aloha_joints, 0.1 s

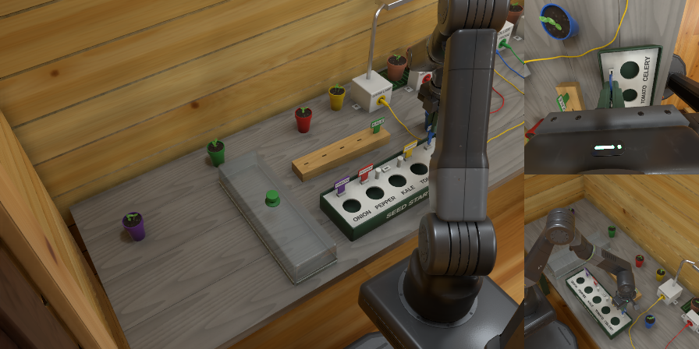R joints 34 42 88 0 50 55, 431 -332 129, 0 0 -100, -100 -1 0, 2. Torso joints 470. Base. Camera -254 555 1077, 61 -31 -73, -51 -86 -6
[0.599, 0.730, 1.543, 0.003, 0.866, 0.955, 0.02, 0.470, 0.000, 0.000, 0.000]

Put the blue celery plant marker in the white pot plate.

[0.600, 0.740, 1.548, 0.003, 0.851, 0.954, 0.00, 0.470, 0.000, 0.000, 0.000]
